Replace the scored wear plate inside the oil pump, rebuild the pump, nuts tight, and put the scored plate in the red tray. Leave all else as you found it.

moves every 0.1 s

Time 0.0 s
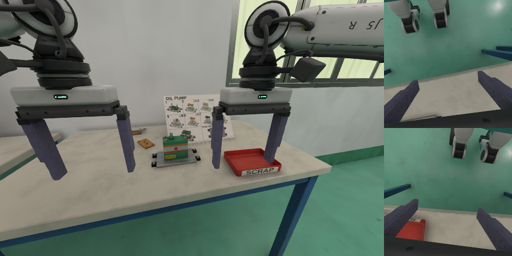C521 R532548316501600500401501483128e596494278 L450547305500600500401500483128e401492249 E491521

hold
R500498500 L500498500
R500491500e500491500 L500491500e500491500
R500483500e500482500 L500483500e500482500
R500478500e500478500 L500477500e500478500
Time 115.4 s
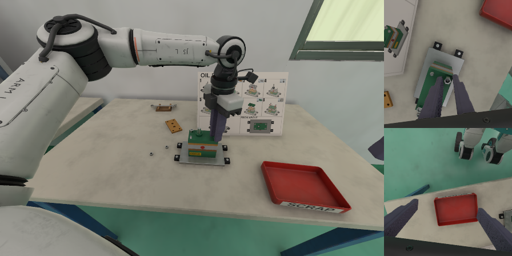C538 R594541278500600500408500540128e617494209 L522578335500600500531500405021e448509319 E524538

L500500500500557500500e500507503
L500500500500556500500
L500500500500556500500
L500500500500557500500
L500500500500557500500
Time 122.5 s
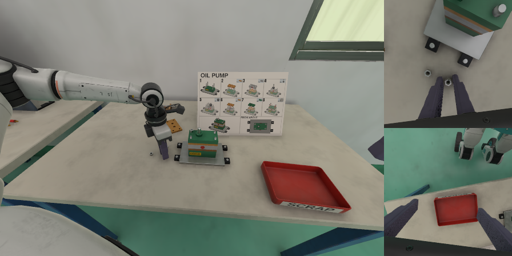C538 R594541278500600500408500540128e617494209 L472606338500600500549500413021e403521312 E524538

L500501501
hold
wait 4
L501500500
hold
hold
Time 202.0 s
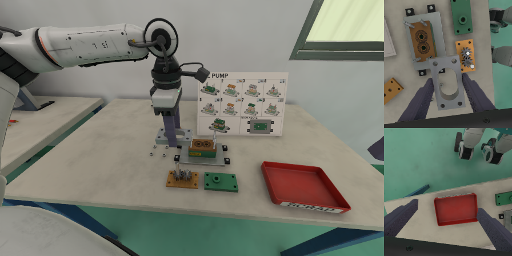C538 R594542278500600500408500540128e617494209 L484572326501600501493501400060e413511313 E524538

L456518475e457515481
L458523477
L463530479
L468537482
L476540487
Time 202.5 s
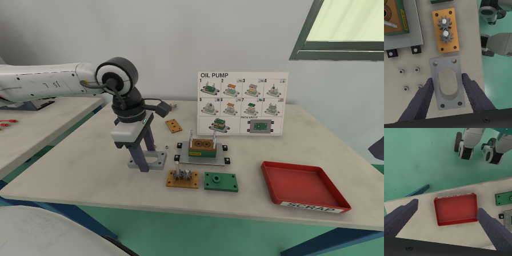C538 R594541278500600500408500540128e617494209 L464589315501600500493500400060e391523302 E524538

L484538491
L492532495
L497525498
L499514499
hold
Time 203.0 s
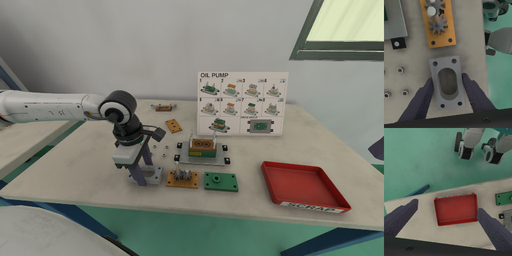C538 R594541278500600500408500540128e617494209 L461602313500600500493500400060e387530299 E524538

hold
hold
hold
L500507501
L501514501500500500515e502499502
L501510500
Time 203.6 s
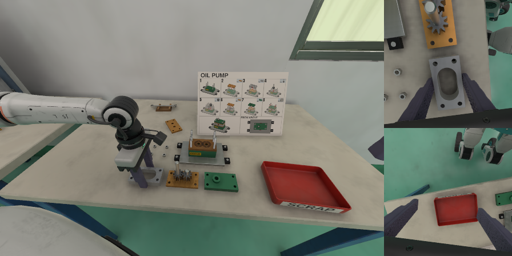C538 R594541278500600500408500540128e617494209 L461606313500600500493500400060e387530300 E524538

hold
hold
hold
hold
hold
hold
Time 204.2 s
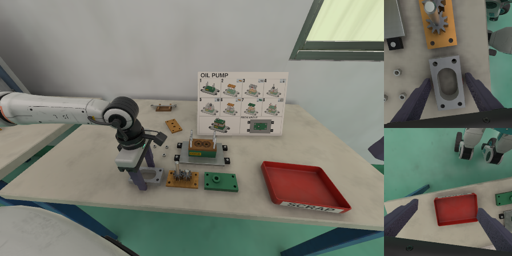C538 R594541278500600500408500540128e617494209 L461606313500600500493500400075e387530300 E524538

L500488500
L501474501
L507465504
L514463508
L525465513500500501500
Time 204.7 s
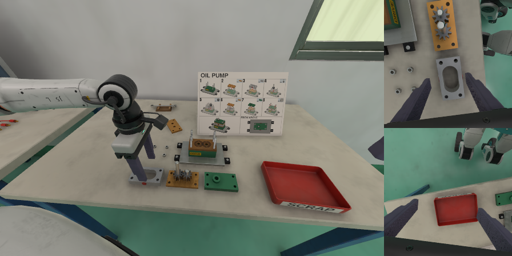C538 R594541278500600500408500540128e617494209 L463594314501600500493500400075e390525302 E524538

L534469518500500501503
L539474521e539474522
L541479523e540477519
L542482524e541482517
L543485524
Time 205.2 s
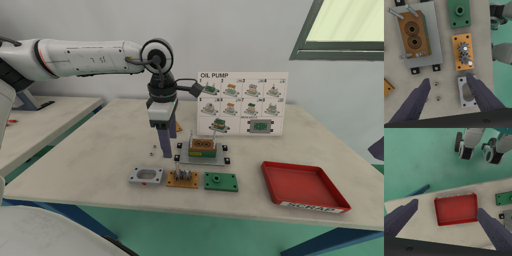C538 R594541278500600500408500540128e617494209 L485578326499600499493499400078e412513313 E524538

L545489524501500499500
L544495524
L540502523
L535508520
L524514514
